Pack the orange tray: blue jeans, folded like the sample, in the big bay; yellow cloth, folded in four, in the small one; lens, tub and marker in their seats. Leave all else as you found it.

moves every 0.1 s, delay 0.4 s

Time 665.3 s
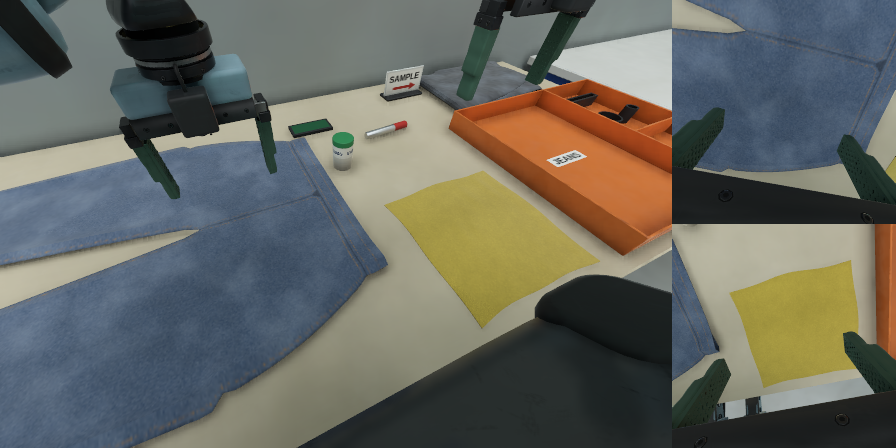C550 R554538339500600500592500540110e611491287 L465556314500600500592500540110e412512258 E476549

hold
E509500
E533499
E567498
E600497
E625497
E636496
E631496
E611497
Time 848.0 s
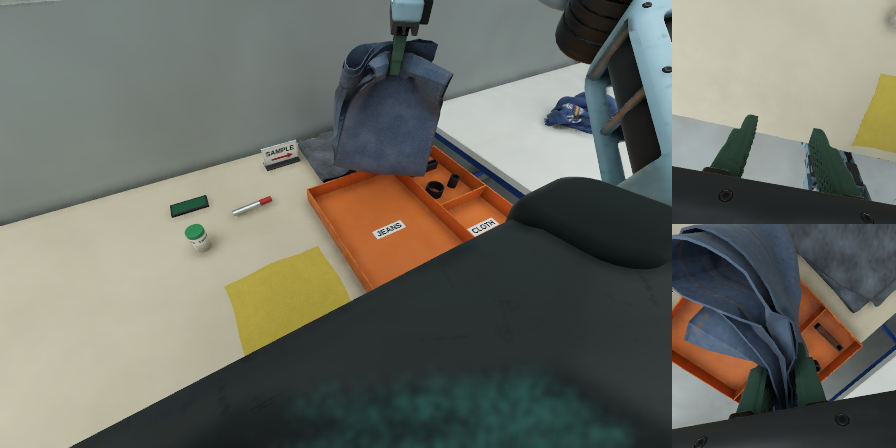C551 R530556401499600509504491600018e571512331 L376558267496600508588500547050e375502186 E472550

R492498497501485500500
R491499497501485500500
R491499498501486500500
R491499498501485500500
R492499498501486500500
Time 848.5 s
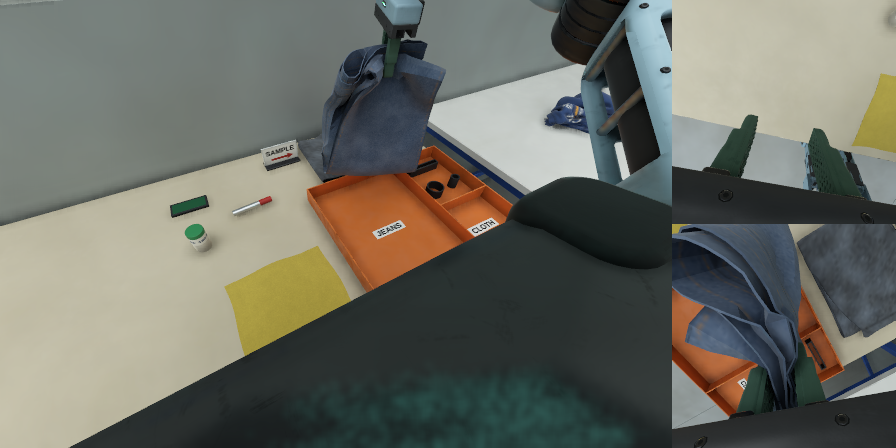C551 R526557400497600509476490597018e570513331 L376558267496600508588500547050e375502186 E472550

R495501498501491500500
R498502499
R500503500
R500503500
R500501499
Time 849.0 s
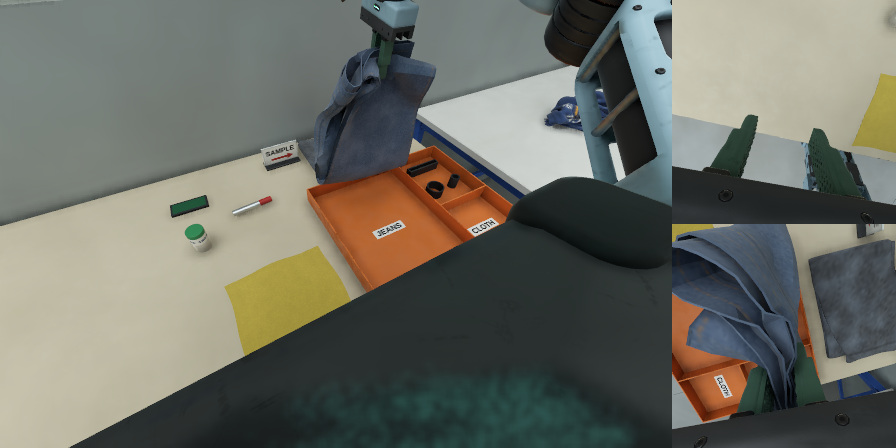C551 R522558399495599509454489588017e569513332 L376558267496600508588500547050e375502186 E472550

R500499499
hold
hold
hold
hold
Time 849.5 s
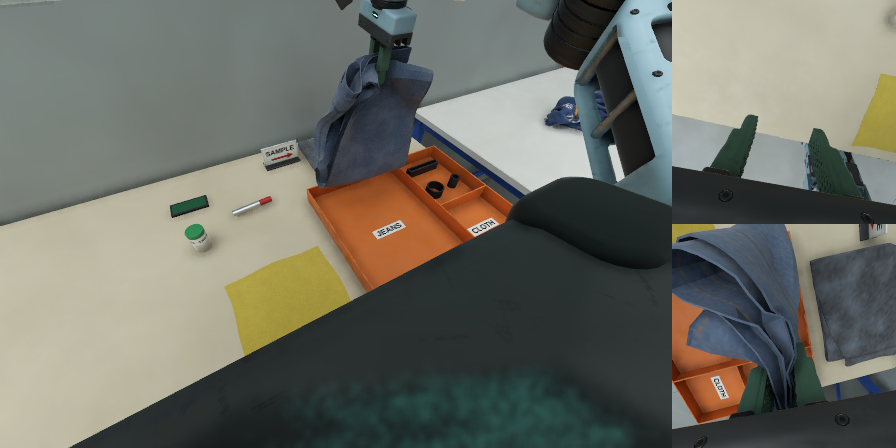C551 R522560399495599509454489588017e569514332 L376558267496600508588500547050e375502186 E472550

hold
hold
hold
hold
hold
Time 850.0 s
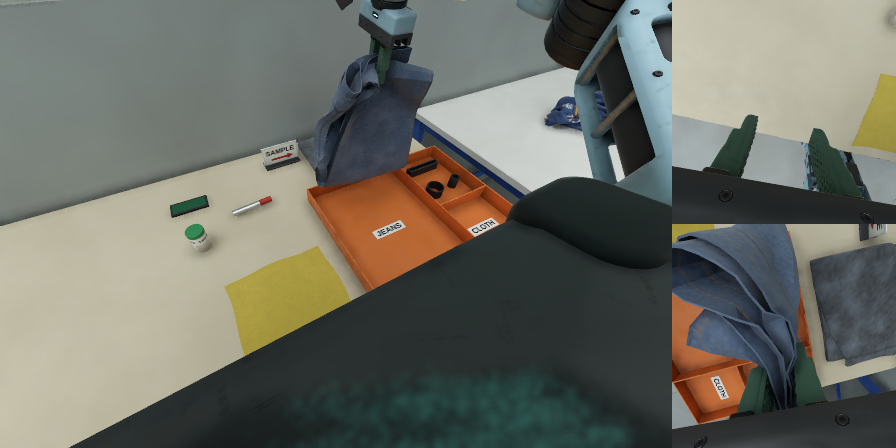C551 R522560399495599509454489588017e569514332 L376558267496600508588500547050e375502186 E472550

hold
hold
hold
hold
hold
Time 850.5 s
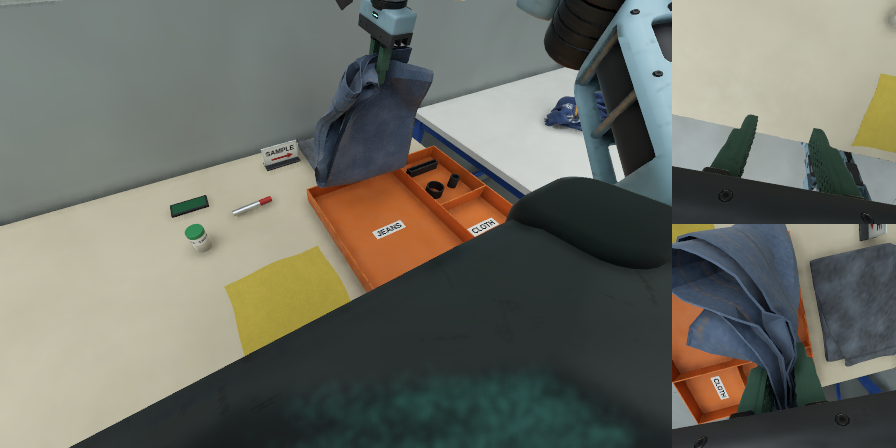C551 R522560399495599509454489588017e569514332 L376558267496600508588500547050e375502186 E472550

hold
hold
hold
R498499501500497500500
R496501502500495500500
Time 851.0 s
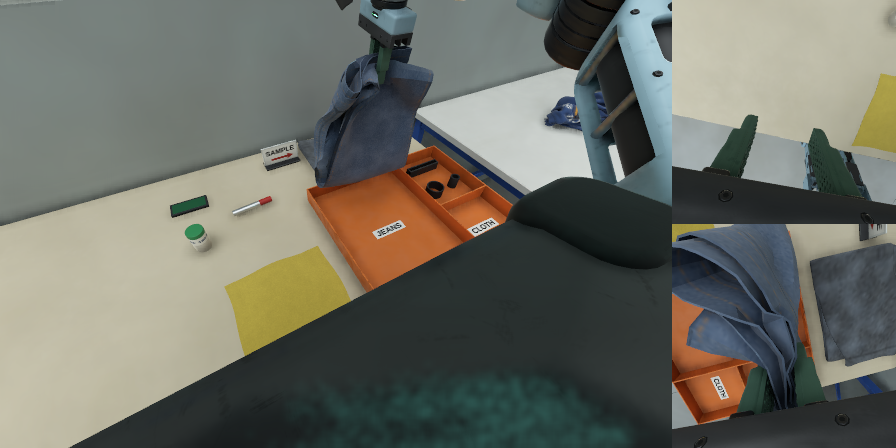C551 R522560399495599509454489588017e569514332 L376558267496600508588500547050e375502186 E472550

R495502503501494500500
R496502503501495500500
R496501503501495500500
R496502503501494500500
R497507502
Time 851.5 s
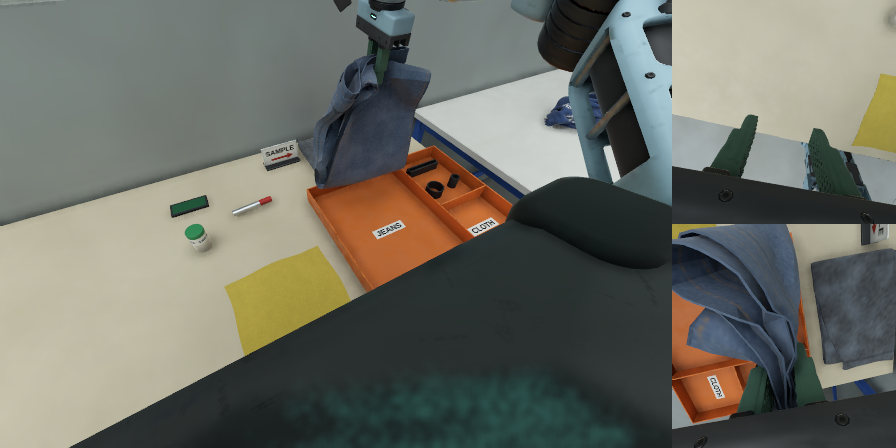C551 R520561400495599509449490585017e568515332 L376558267496600508588500547050e375502186 E472550

R499513500
R500516499
R500516500500500501500
R500516500
R500516499
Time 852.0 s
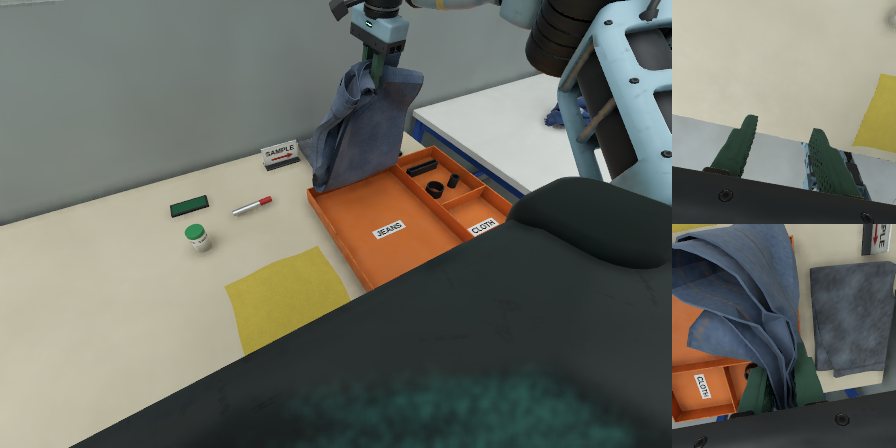C551 R519566401495599509444489582017e566517333 L376558267496600508588500547050e375502186 E472550

R500516499
R500514500
R500509500
hold
hold
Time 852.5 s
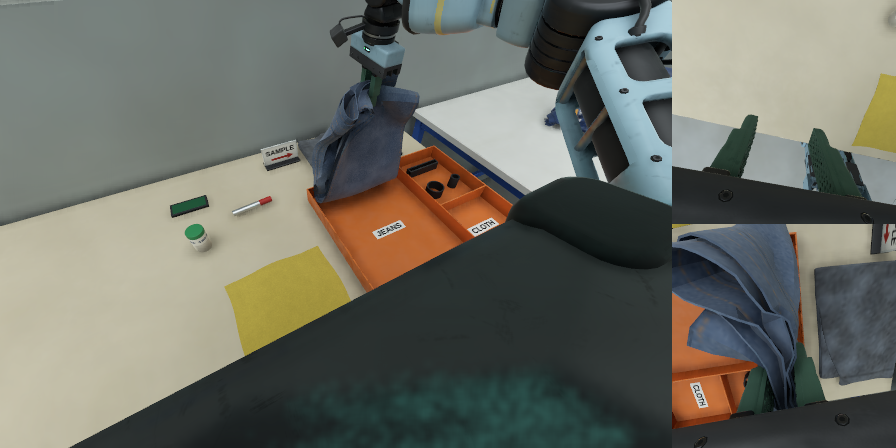C551 R519576401494599509444489582017e568521334 L376558267496600508588500547050e375502186 E472550

hold
hold
hold
R500497499
hold
